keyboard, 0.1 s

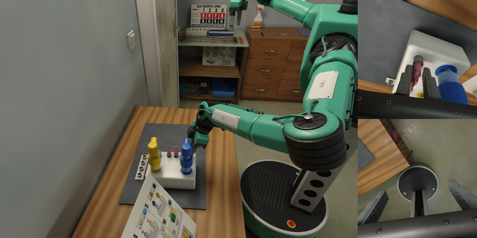R 279 289 1133, 0 100 0, 48 0 88, 110. L 35 640 604, -34 94 -3, 10 0 -100, 19. Base. Camera 764, -1 62 79, 100 2 0

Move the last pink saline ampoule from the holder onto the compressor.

L> d1 r8 z8
